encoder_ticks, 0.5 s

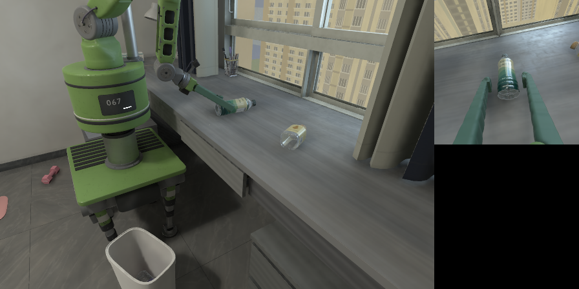R joints -33 52 140 135 63 -10, 361 433 856, 9 82 -57, 99 -11 0, 97. Torso joints 12. Camera 1323 -187 1279, -75 45 -49, 52 85 -1
1668,2638,3638,3581,2765,1936,97,12

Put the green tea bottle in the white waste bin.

1670,2670,3627,3589,2780,1918,57,12
